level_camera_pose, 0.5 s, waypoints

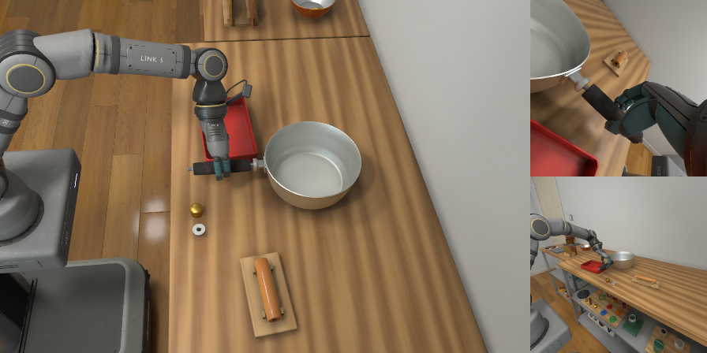R -61 794 597, 0 100 0, 12 0 -99, 21, tips 13 22 104, 20 55 105, 6 56 105. Base. Camera 868, 3 81 59, 100 -4 0
R485699399500600500512500401021t500500500i500500500m500500500 B500500500

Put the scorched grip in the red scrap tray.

R460698396500600500512500401006t502516495i499492497m500492497
